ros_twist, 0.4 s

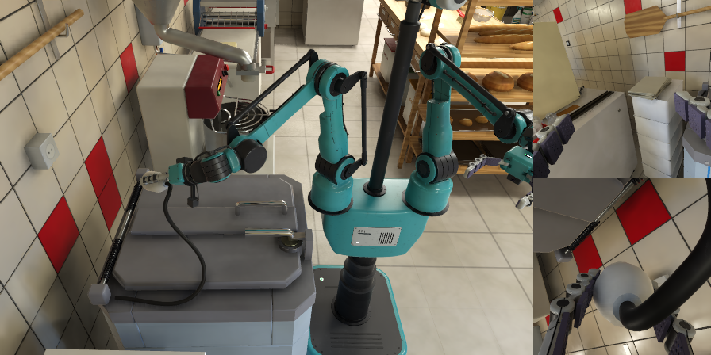R 256 -748 457, -36 -79 -49, 58 -60 54, 57. L 470 100 622, 61 -79 -7, -79 -61 4, 116. Camera 1180 -396 1206, -79 -2 -62, -2 100 0

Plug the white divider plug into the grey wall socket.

right_twist: {linear: {x: -0.113, y: -0.170, z: 0.025}, angular: {x: -0.02, y: 0.46, z: 0.52}}
right_gripper: {position: 0.047}
left_twist: {linear: {x: 0.000, y: 0.000, z: 0.000}, angular: {x: 0.00, y: 0.00, z: 0.00}}
left_gripper: {position: 0.116}
